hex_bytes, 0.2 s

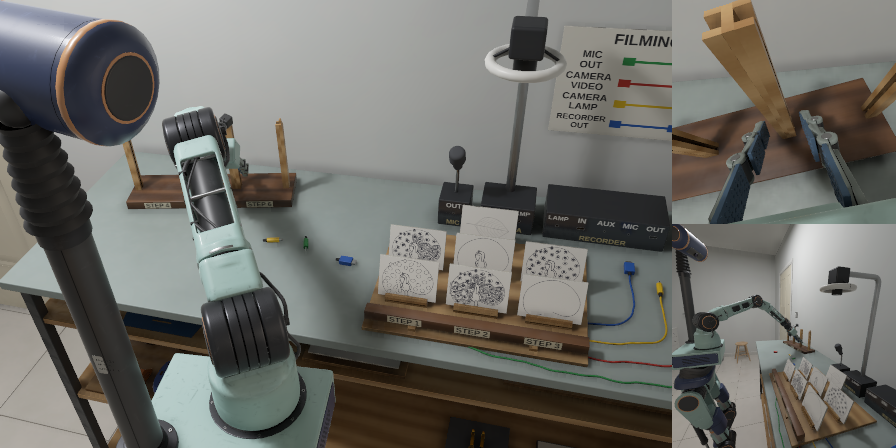R -320 934 1464, 4 74 67, 100 -1 -6, 46. Base. Camera 1021, -3 61 79, 100 5 0

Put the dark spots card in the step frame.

7FC80390F8107F57EBB21800800800
